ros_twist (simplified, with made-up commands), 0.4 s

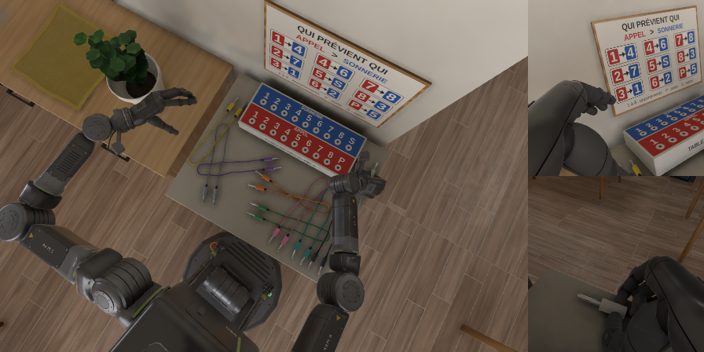R 715 -120 -4, 48 13 -87, 26 -96 1, 0, tips 18 36 105, 19 58 107, 6 44 65, -10 41 58, -21 40 53. L 425 443 227, 46 -54 -71, -83 2 -55, 96, tips 15 12 123, 21 -106 124, 4 -106 125, -13 -107 122, -28 -104 102. Base. Camera 339 71 1050, 12 10 -99, 64 -77 0

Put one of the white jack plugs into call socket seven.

right_twist: {linear: {x: -0.002, y: 0.012, z: 0.049}, angular: {x: -0.09, y: 0.26, z: 0.46}}
right_gripper: {position: 0.000}
right_thumb: {thumb_x: -0.004, thumb_y: -0.018, thumb_z: 0.015}
right_index: {index_x: -0.004, index_y: 0.015, index_z: 0.014}
right_middle: {middle_x: 0.000, middle_y: 0.003, middle_z: -0.004}
right_ring: {ring_x: -0.002, ring_y: 0.003, ring_z: -0.006}
right_little: {little_x: -0.001, little_y: 0.002, little_z: -0.004}
left_twist: {linear: {x: 0.002, y: 0.000, z: -0.001}, angular: {x: 0.00, y: 0.00, z: 0.00}}
left_gripper: {position: 0.096}
left_thumb: {thumb_x: 0.000, thumb_y: 0.000, thumb_z: 0.000}
left_index: {index_x: 0.000, index_y: 0.000, index_z: 0.000}
left_middle: {middle_x: 0.000, middle_y: 0.000, middle_z: 0.000}
left_ring: {ring_x: 0.000, ring_y: 0.000, ring_z: 0.000}
left_little: {little_x: 0.000, little_y: 0.000, little_z: 0.000}
cmd_vel: {linear: {x: 0.000, y: 0.000}, angular: {z: 0.000}}
